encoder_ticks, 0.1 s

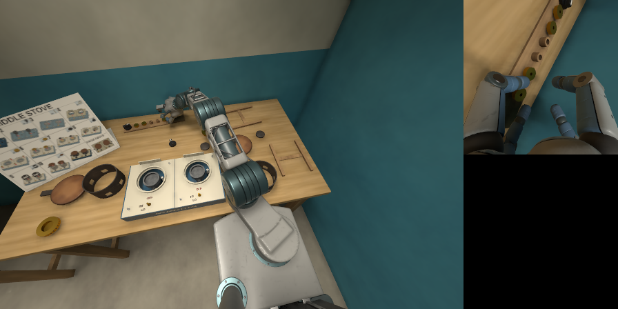R joints -27 10 65 53 -23 14 31, 835 389 61, 53 55 -65, 82 -17 54, 62, tips 0 -40 157, 40 0 158, 0 40 158, -41 0 157. Torso joints 595. Base. Head -11 55. Camera 10 150 706, 56 -11 -82, -18 -98 0
1745,2166,2791,2655,1789,2211,2400,62,0,-40,157,40,0,158,0,40,158,-41,0,157,595,0,0,2048,1927,2674

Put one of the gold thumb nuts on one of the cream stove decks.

1747,2164,2807,2652,1790,2200,2395,62,0,-40,157,40,0,158,0,40,157,-41,0,158,595,0,0,2048,1926,2674
